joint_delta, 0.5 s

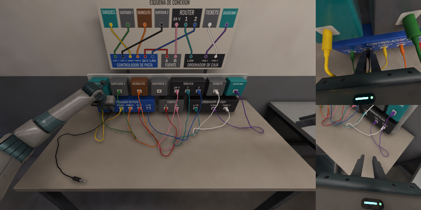R joints 128 96 -109 107 106 -77 -23, 503 -553 244, 47 33 -82, 57 -82 -1, 30. L joints 62 38 -56 87 46 -77 39, 810 300 69, 56 1 -83, 0 -100 -1, 13. Torso joints 647. Base. Head 0 36. Camera 138 -1 589, 81 0 -59, 0 -100 0

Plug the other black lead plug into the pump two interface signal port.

R500501501501500499500500 L499507503518499493507517 B501500499
